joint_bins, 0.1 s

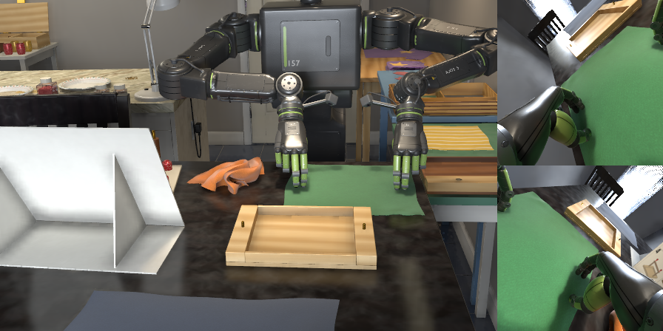R joints 77 24 -93 112 -142 83 -93, 460 -14 927, 0 1 -100, 100 9 0, 40, tips 15 19 124, 24 74 125, 6 75 125, -10 40 66, -21 39 60. L joints 82 62 -100 122 42 -60 70, 464 225 925, 1 0 -100, -100 9 -1, 40, tips 15 -20 124, 23 -74 125, 6 -74 125, -10 -40 66, -21 -39 59. Torso joints 456. Base. Camera 1840 70 1482, -93 -14 -35, -13 99 -4

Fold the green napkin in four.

128 128 128 128 128 128 128 108 128 128 128 128 128 128 128 128 128 128 128 128 128 128 128 128 128 128 128 128 128 128 107 128 128 128 128 128 128 128 128 128 128 128 128 128 128 128 128 128 128 128
